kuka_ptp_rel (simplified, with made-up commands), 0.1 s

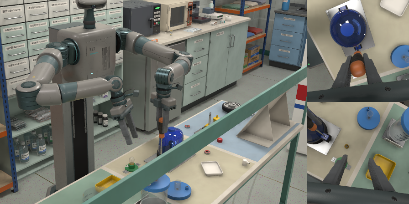R joints 79 57 -80 121 -109 80 45, 593 -266 199, 32 11 -94, 34 -94 0, 56. L joints 83 3 -82 78 -98 96 153, 623 -89 192, 0 0 -100, 98 -21 0, 29. Torso joints 734. Base. Camera 1623 -1442 1020, -57 73 -38, 78 63 3

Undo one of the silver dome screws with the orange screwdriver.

L: PTP_REL {A1 1.21, A2 0.06, A3 -1.74, A4 -0.10, A5 1.53, A6 -1.49, A7 -11.76}
L: GRIP(19.1)
